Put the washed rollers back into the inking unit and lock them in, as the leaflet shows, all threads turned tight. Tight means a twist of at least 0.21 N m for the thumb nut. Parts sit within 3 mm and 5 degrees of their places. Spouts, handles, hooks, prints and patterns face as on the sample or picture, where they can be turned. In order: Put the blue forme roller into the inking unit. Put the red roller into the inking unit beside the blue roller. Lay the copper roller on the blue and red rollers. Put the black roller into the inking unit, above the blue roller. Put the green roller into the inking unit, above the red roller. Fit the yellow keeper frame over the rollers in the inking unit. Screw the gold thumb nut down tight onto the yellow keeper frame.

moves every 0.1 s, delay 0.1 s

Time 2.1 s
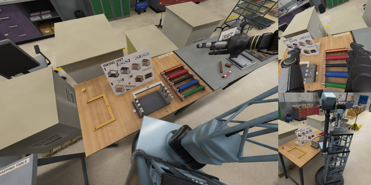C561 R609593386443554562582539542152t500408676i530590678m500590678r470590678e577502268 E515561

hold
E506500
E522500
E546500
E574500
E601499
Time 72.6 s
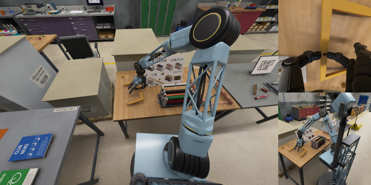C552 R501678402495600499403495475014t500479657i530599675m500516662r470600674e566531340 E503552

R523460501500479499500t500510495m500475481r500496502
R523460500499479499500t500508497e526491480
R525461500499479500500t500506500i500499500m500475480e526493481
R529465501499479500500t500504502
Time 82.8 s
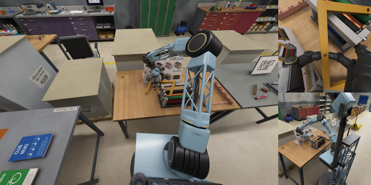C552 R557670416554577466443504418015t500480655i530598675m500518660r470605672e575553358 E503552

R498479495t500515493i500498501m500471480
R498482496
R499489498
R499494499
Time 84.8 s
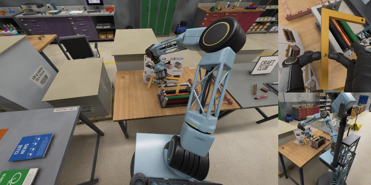C552 R563652412551581471460493409015t500480656i530594676m500518660r470605672e581540345 E503552

R516486494496489507500
R517488494496489507500
R519491494495489507500
R519493494495489507500
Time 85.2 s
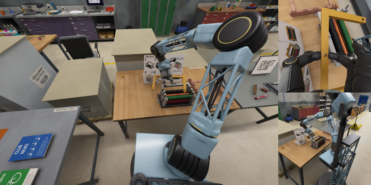C552 R569647410548584475476485404015t500479656i530594676m500518660r470605672e587535337 E503552

R519496493496489507500
R519497494497490507500
R517498495497491506500
R515499496497492505500e515500490
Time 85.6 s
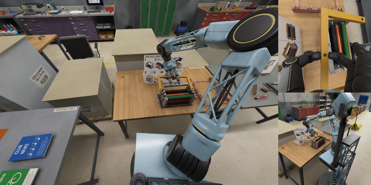C552 R577646407543588478494478403015t500479656i530594676m500518660r470605672e594532330 E503552

R512500496497494503500
R510499496498496503500
R506499498498497502500t500514494m500470476
R504499499
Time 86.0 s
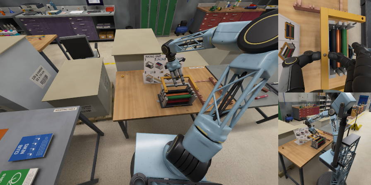C552 R583646406539590479504475403015t500479656i530594676m500518660r470605672e599531326 E503552

R502499500499499500500
hold
hold
hold
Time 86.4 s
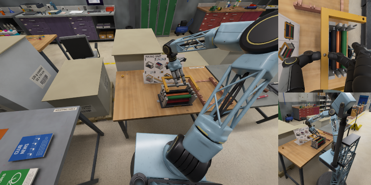C552 R584646406539590479507475403015t500479656i530594676m500518660r470605672e600531325 E503552

hold
R500502494
R501507489500499499500
R501509485501499498500
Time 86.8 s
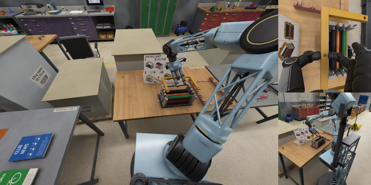C552 R584646405539590479507475403015t500479657i530594676m500518660r470605672e600531325 E503552

R501510484501499498500
R501508489501499498500
R501506494
R500503498
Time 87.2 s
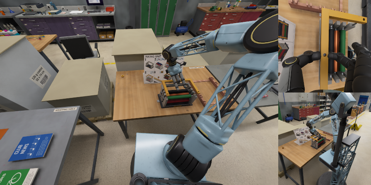C552 R585651399542589482507477403015t500479657i530594676m500518660r470605672e599529322 E503552

hold
hold
hold
hold
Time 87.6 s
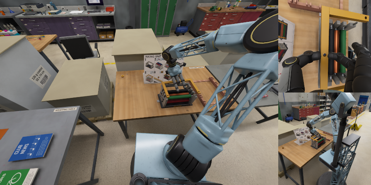C552 R585652399542589482507477403015t500479657i530594676m500518660r470605672e599529322 E503552

R500500500500501502500
R500501500501501503500
R500501500
R500501499
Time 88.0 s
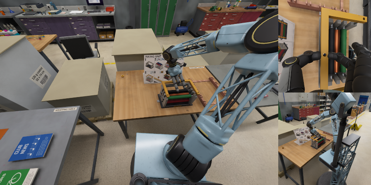C552 R585653399540590483507478403015t500479657i530594676m500518660r470605672e600529322 E503552

R499503500
R500504500
R500505500
R500505500
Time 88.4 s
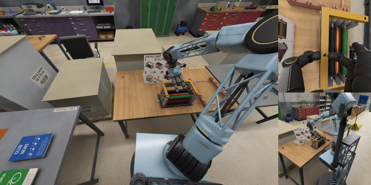C552 R585654399539590483507478403015t500479657i530594676m500518660r470605672e601529322 E503552

R500506500
R500506500
R499506500
R499506500
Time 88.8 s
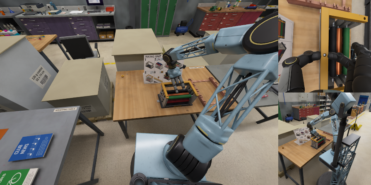C552 R585657399540590483507478403015t500479657i530594676m500518660r470605672e601531324 E503552

R499505500
R499504499t500513496m500470476e505504502
R499504499
hold
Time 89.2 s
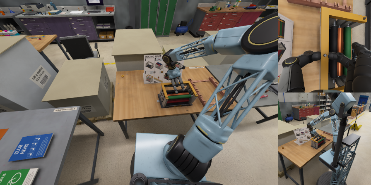C552 R585659399540590483507479402015t500480655i530594676m500518660r470605672e602531325 E503552

hold
R500504499499500500500t500506499m500483490r500501499
R500503499t500500501m500499500r500501500
R499502499t500499500m500499500
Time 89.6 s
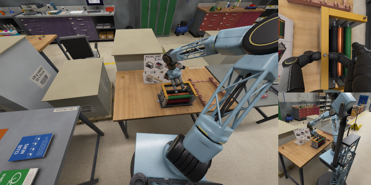C552 R585659399539591484507479402015t500480655i530594676m500518660r470604673e602532325 E503552

Rt500499500m500499500r500502499
R500502499t500498500m500499499
Rt500498501i500502499m500500499
Rt500494501i500504498m500504499r500502499
R500499500t500488503i500515492m500510499r500510493
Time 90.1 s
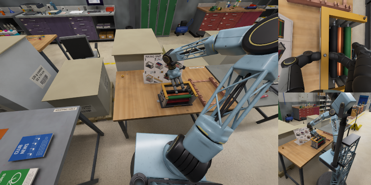C552 R585659399539590483507479403019t500478654i530595676m500521660r470606672e602532325 E503552

R500493500500499500500t500481503i500517491m500514499r500513491
R500487499501500502500t500484504i500516490m500510500r500509493
R500484499502500507500t500494502i500515490r500506496
R501485500504500513500t500501501i500513490m500501501r500505496
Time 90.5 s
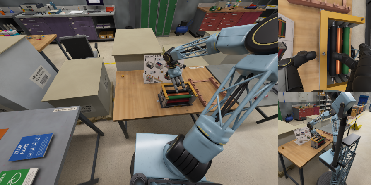C552 R585655399537591484507480402048t500462658i530613666m500533660r470615665e602530323 E503552

R502486501505500516500t500503500
R502486500505500517500r500507493
R501486501505500517500i500504496
R501488501505500515500t500501500r500505496
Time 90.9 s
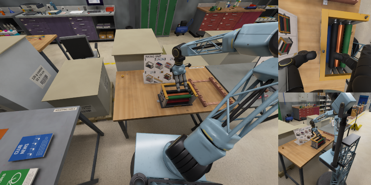C552 R584650399516598490511488401046t500464658i530621661m500534660r470620661e609527312 E503552

R501491501504500512500
R500494501502500508500i500503497
R500497501501500504500r500502498
hold
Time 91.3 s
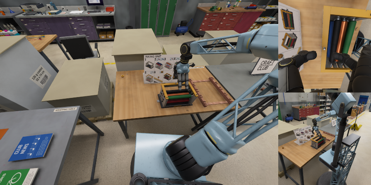C552 R584646400501600495512495401045t500465658i530621661m500533660r470625657e616528304 E503552

Ri500503497
hold
Ri500503497
Ri500503497
Ri500503497
Ri500507494
hold
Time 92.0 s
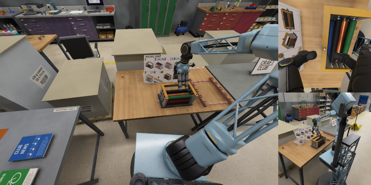C552 R584646400501600495512495401045t500465658i530617663m500533660r470625657e617528303 E503552

hold
R500500499i500503497
R500501499
hold
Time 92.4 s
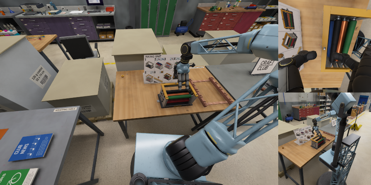C552 R584646400501600495512495401045t500465658i530624657m500533660r470625657e617528303 E503552

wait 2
Rt500498502m500502502
Rt500487513m500514512
Rt500466520m500535519
Rt500455517m500543516
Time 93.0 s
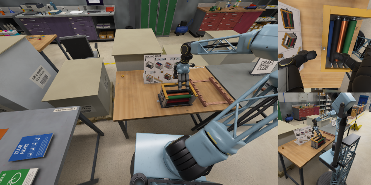C552 R584646400501600495512495401052t500462662i530625657m500537664r470625657e617528303 E503552

Rt500456506m500537506
Rt500472499m500525499
Rt500485497
Rm500506499
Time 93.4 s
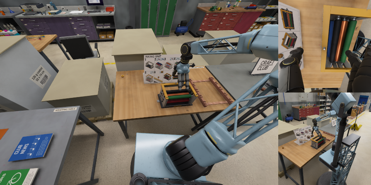C552 R584646400501600495512495401148t500413678i530625657m500585679r470625657e617528303 E503552

hold
R495500501t500503500m500496500
R487500503t500507500m500492500
R474499505t500510500m500490500
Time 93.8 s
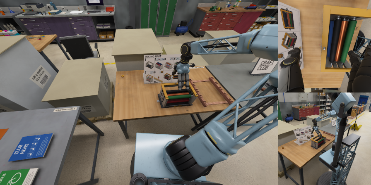C552 R584646400501600495512495401152t500408676i530625657m500590678r470625657e616528303 E503552

R460498508t500510499m500490499
R451498509t500510499m500490499
R447499510501500501500t500508500m500490500
R446499510t500507500m500489500e484503523
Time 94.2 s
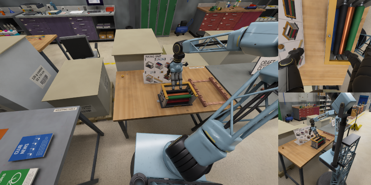C552 R569646403501600495512495401132t500420676i530625657m500576678r470625657e611527310 E503552

R446498510t500506500m500489500e483504525
R446498511t500507500m500488500e480504525
R446498511501500500500t500507499m500489500e478504525
R445498510t500508499m500489500
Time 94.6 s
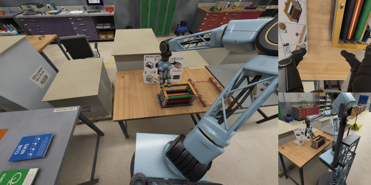C552 R546645407501600496512496401111t500428676i530625657m500563678r470625657e603529320 E503552

R446498511501500501500t500508499m500489500
R446500512t500509500m500488500
R447501514501500501500t500509500m500495500
R447502516t500510500m500495500
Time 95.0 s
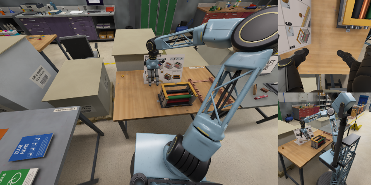C552 R524645411501600496512496401089t500437676i530625657m500550678r470625657e592532331 E503552

R449505519t500510500m500496500
R450507522502500501500t500509500
R452509524t500505500m500498500
R453510526t500505500
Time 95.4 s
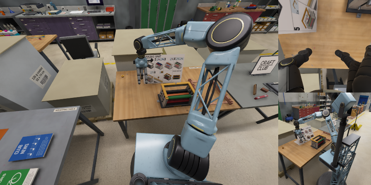C552 R502647419501600497512497401074t500447676i530625657m500544678r470625657e579538344 E503552

R456513529t500505500e469528532
R457516531502499500500t500503500i500499501m500495500r500499501e468531531
R460518532t500507499i500494505m500487498r500494505
R460518534502500501500t500502500i500501500m500501500r500499500
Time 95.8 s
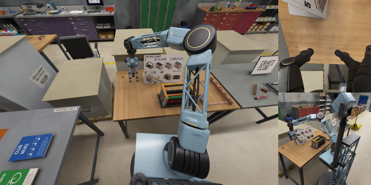C552 R483653430501600498512497401067t500452676i530625657m500543678r470625657e565550357 E503552

R461518535i500501499m500504500r500501499
R462519535m500507501
R462519535
R465520533
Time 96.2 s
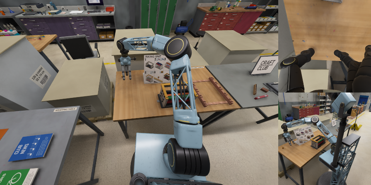C552 R466660444500600498512498401064t500455676i530624657m500542678r470624657e548565368 E503552

R471520528
R480521520
R488522512
R495520507502500501500
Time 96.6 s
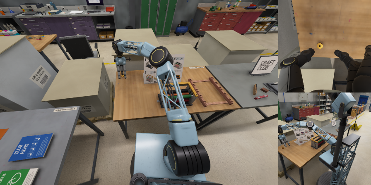C552 R453669455501600498513498401065t500454676i530624657m500543678r470625657e532580373 E503552

R499516503
R501509501
hold
hold
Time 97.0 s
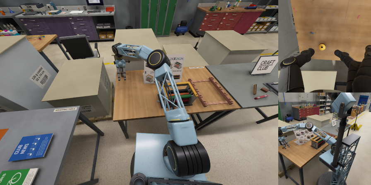C552 R451676457500600500513500401065t500454676i530624657m500543678r470625657e530584375 E503552

hold
hold
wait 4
R499510503t500502500m500498500
R497520507500500499500t500505500m500495500
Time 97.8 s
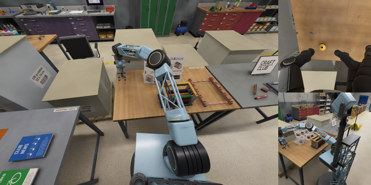C552 R451676457500600500513500401065t500454676i530624657m500543678r470625657e531584375 E503552

R497526507t500508500m500491500e492522506
R498523505t500511500m500489500
R500516502t500512500m500488500
R499509501t500512500m500488500
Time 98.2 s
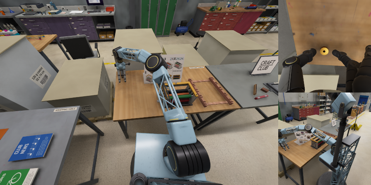C552 R450686459501600500513499401048t500463676i530624657m500534678r470625657e528592377 E503552

R499505500t500512500m500488500
Rt500510500m500495500
Rt500505500m500495500
Rt500503499m500492498r500499501
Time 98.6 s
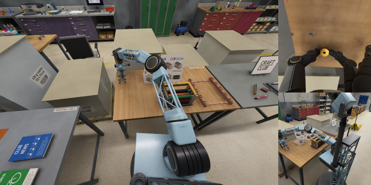C552 R450688460501600500513500401026t500474676i530624657m500524678r470625657e527593377 E503552

Rt500511495i500494505m500477491r500494505
Rt500520491i500493506m500467484r500493506
R500498500t500519493i500492506m500471487r500492506
R501492500t500519493i500492506m500471487r500492506
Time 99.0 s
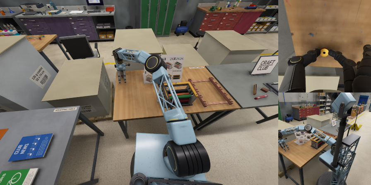C552 R450688460501600500513500401022t500475675i530619662m500521677r470619661e527593377 E503552

R501484499t500519493i500492506m500470487r500492506
R505473497i500492505r500492505
R512464494i500492505r500492505
R525462488i500492505r500492505
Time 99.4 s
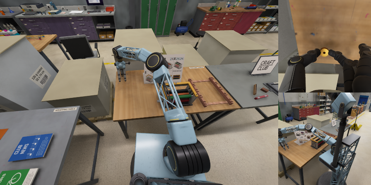C552 R452680459501600500513500401022t500475675i530609668m500521678r470609668e529589376 E503552

R536464483i500492505r500492505
R542466481i500492505r500492505
R542467480i500493504r500492504e545463485
R542468480499501500500
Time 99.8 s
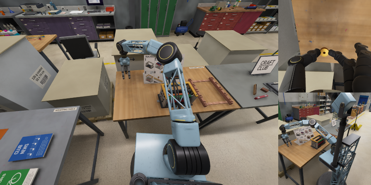C552 R466665453500600501512501401022t500475675i530600674m500521678r470600674e543573372 E503552

R543467480
R542466480m500471487r500497501
R542467480
R543471480
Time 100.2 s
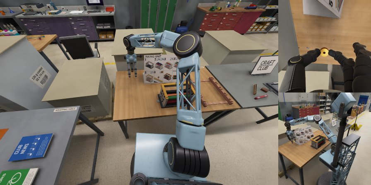C552 R483652445500600501512501401022t500475675i530597676m500521678r470595676e560557363 E503552

R544476479
R544483479e534478475
R544490480499501499500e532482476
R543496481
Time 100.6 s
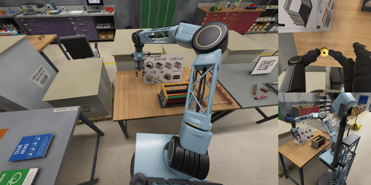C552 R502643436500600501511501401022t500475675i530597676m500521678r470594676e574545352 E503552

R542499481
R543500480
R544501480
R543501480
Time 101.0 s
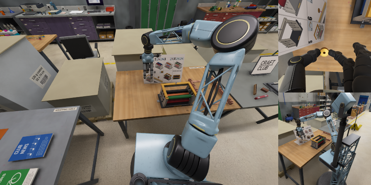C552 R520642428500600501510500401022t500475675i530597676m500521678r470594676e586538342 E503552

R542501480
R542500480
R543500480499501500500e523490473
R543500481e522492474
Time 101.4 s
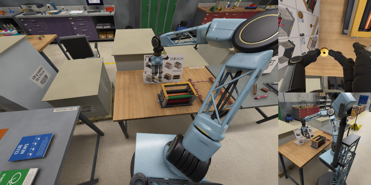C552 R538642420500600500510500401022t500475675i530597676m500521678r470594676e596533330 E503552

R543501481e520492473
R542501480e517491472
R542500480e516492472
R543501480e516493472
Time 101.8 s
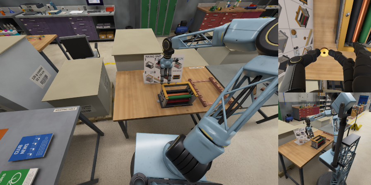C552 R556643412500600500510500400022t500475675i530597676m500521678r470594676e605529319 E503552

R543501480500501500500e515494472
R542500481
R540500482
R533501485499500499500
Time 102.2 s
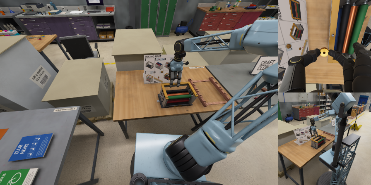C552 R574643404499600501509501400022t500475675i530597676m500521678r470594676e611526306 E503552

R524502489
R516503492
R512503494
R507502497
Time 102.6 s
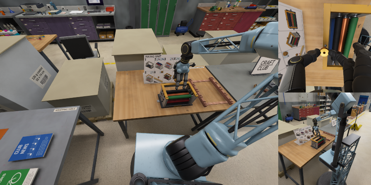C552 R583644400500600500509500400022t500475675i530597676m500521678r470594676e614525300 E503552

hold
hold
hold
hold
hold
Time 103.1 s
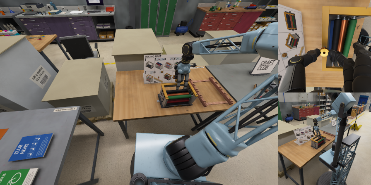C552 R584644399500600500509500400022t500475675i530597676m500521678r470594676e615525299 E503552

hold
R500501500
R501503500499501500500
R501505500
R500505500
R500505500
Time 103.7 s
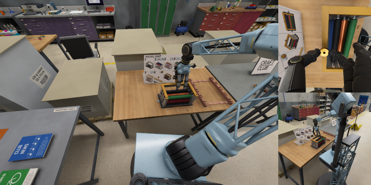C552 R585646399500600499508499400022t500475675i530597676m500521678r470594676e615526300 E503552

R500506500
R500507500
R500505500
R500502500
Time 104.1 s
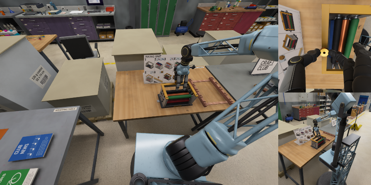C552 R585649399500600499508499400022t500475675i530597676m500521678r470594676e616527301 E503552

R500501500
hold
hold
R499500500500509500500t500526489m500460479r500501500
R499500500501521500500t500529487m500457476
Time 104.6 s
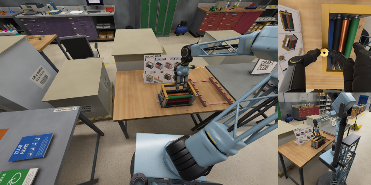C552 R585649400500600499507499400022t500475675i530597676m500521678r470594676e616527302 E503552

R499501500501535500500m500456475
R499501500501545501500
R499501500500551501500i500499500r500499500
R499501500500552501500
